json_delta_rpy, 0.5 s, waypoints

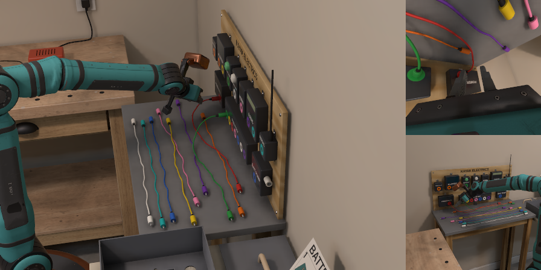R 579 474 87, 31 66 -68, -90 44 1, 31. Camera 698 -1391 1088, -4 85 -52, 100 3 -3

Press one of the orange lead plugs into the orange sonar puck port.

{"arm": {"position": {"x": 22.3, "y": 2.9, "z": -41.4}, "rotation": {"roll": 6.8, "pitch": -4.0, "yaw": 7.9}}}
